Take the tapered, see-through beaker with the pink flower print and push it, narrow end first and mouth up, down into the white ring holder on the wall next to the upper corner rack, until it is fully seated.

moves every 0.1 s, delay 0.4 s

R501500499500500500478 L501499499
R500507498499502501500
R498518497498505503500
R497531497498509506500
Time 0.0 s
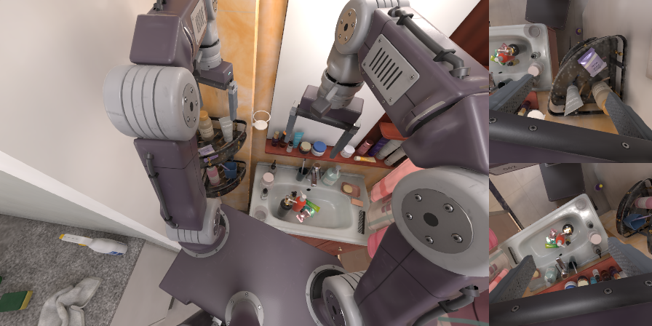C557 R541594324500600500410500544110e550540262 L476596360500600500410500544110e470538298

R497543496497512508500
R496550496495514510500
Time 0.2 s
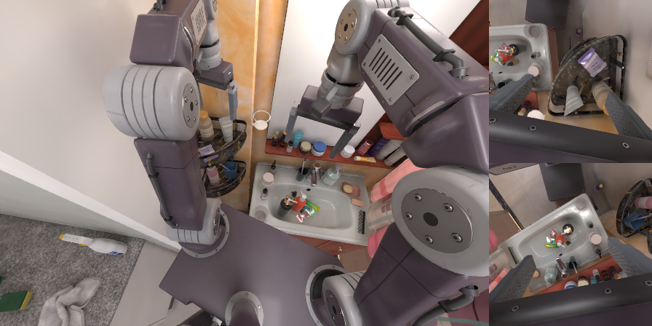C557 R541595324500600500410500544110e550540263 L476596360500600500410500544110e471538298

R495552496495515510500
R495552496496515510500 L500500499
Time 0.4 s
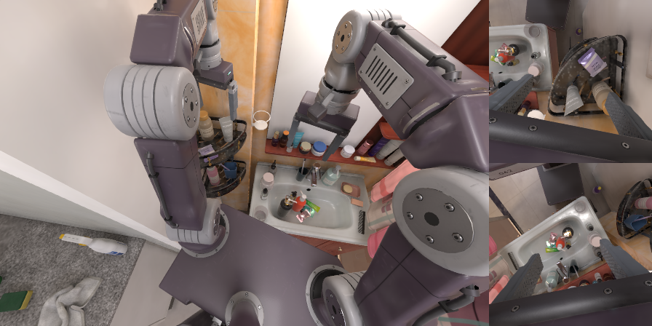C557 R540602324495600498414497550088e551540262 L476596360500600500410500544110e471538298

R495552496496515510500
R495551496496515510500
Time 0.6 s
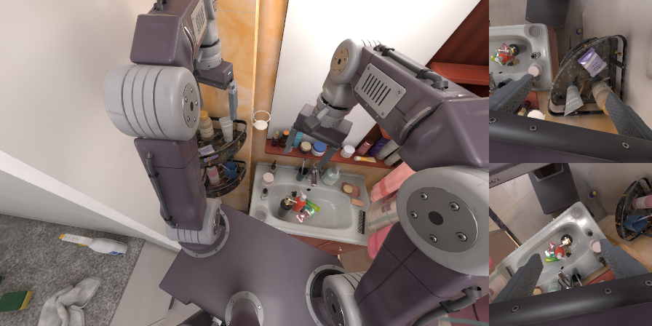C557 R539613323488599495420493559088e552540263 L476596360500600500410500544110e471538298

R495551497495514509500
R496551497495514509500
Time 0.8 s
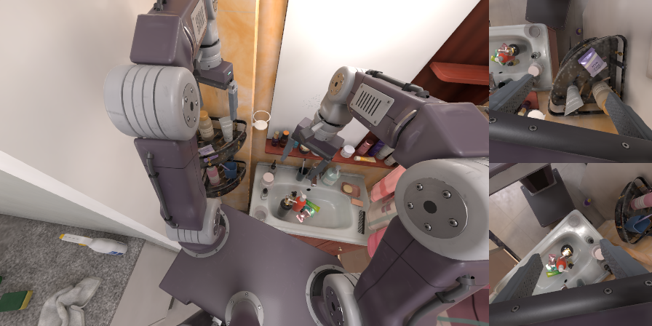C557 R538625322480598493427490568088e553541266 L476596360500600500410500544110e470538298

R496551497496515510500
R495551497496515510500
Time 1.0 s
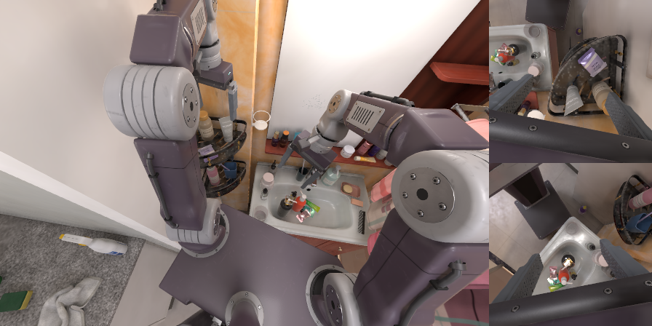C557 R537633322474596492434488574088e553542268 L476596360500600500410500544110e470538298

R495551497496515509500
R495551498496515509500
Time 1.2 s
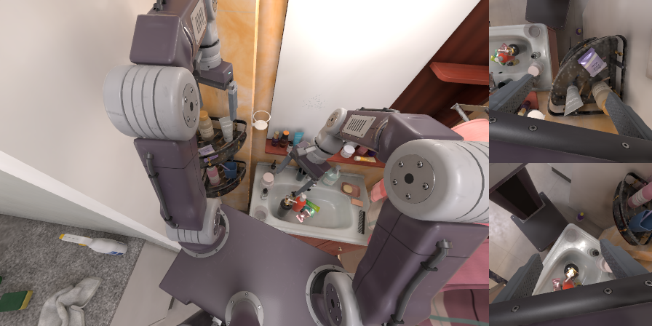C557 R536645321466594491443487581088e555544273 L476596360500600500410500544110e470538298

R495551498496515509500
R495551498496514509500
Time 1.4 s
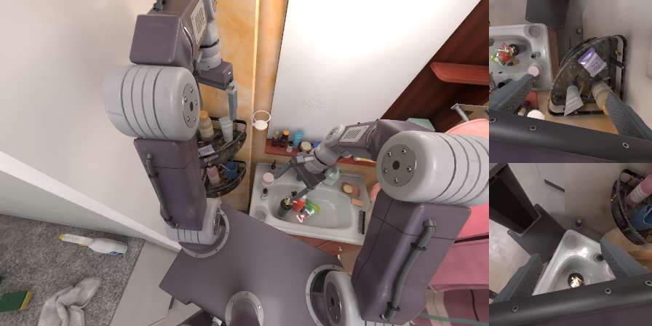C557 R535656321458590492454486588088e557548279 L476596360500600500410500544110e470538298

R496551498496514510500
R496551499496515510500
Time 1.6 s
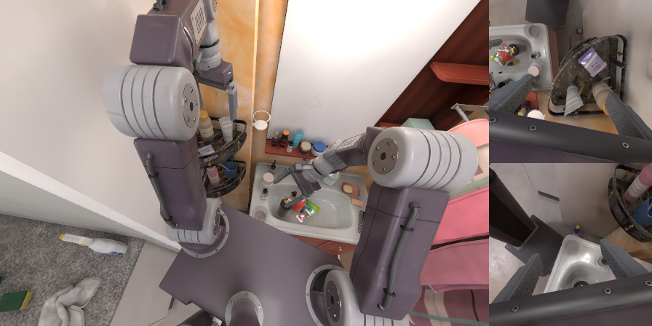C557 R533670320450586494468487594088e562558290 L476596360500600500410500544110e470538298

R496551499496515510500
R495551499497515509500
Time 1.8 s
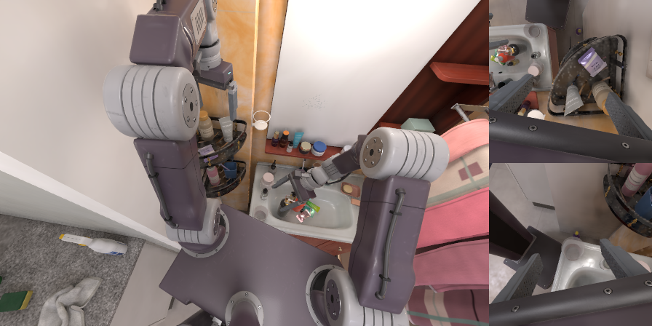C557 R532681320443582497479489597088e566567297 L476596360500600500410500544110e470538298

R495550500497515509500
R496542500497513508500
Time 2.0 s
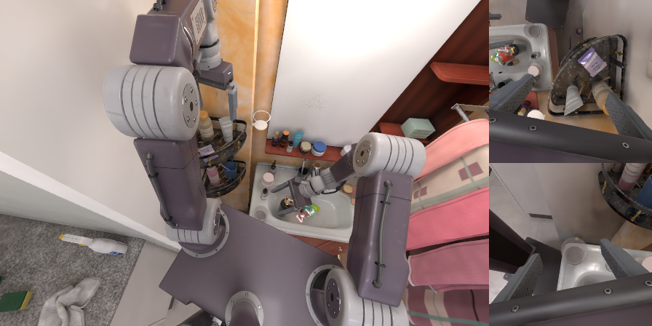C557 R531693320437578500490492599088e570578302 L476596360500600500410500544110e470538297

R497531500498510506500 L500499498
R498518500499506503500
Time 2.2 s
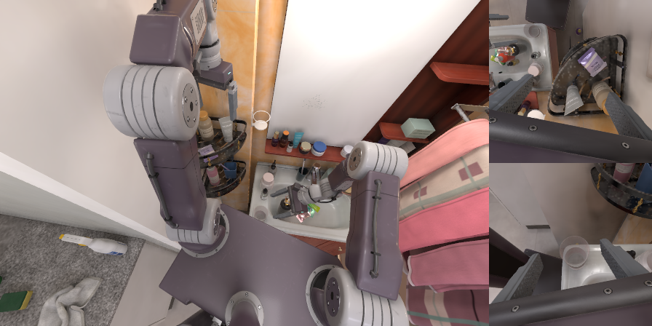C557 R530704319432573505502495600088e574591306 L476596360500600500410500544110e470538297

R500507500
hold
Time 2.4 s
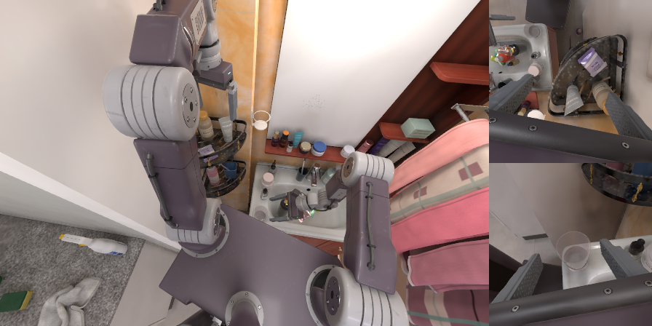C557 R529714319428569509512499599088e576604307 L476596360500600500410500544110e470538297

R500499500
hold
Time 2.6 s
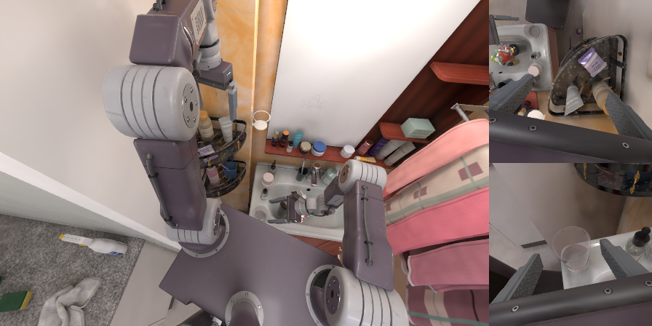C557 R529718319427567512517500599088e577609307 L476596360500600500410500544110e470538297

hold
hold
